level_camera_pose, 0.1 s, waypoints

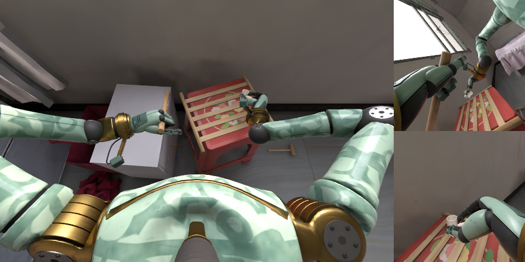R 177 465 344, -39 55 74, 87 -4 49, 5, tips 19 26 104, 13 50 104, 5 37 53. L -58 394 187, 69 71 12, -65 69 -33, 0, tips 62 -74 68, 20 -39 49, 4 -38 46. Head 0 66. Camera 964, 0 92 40, 100 0 0
R544616336461555574587496549005t500500500i500500500m500500500 L486599297569571512435569467000t500500500i500500500m500500500 E500500

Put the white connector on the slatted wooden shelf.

R544616336461555573587496550000t500538477i508465475 L501611292555580524420559488000t491494499i500497500m500497498 E502500
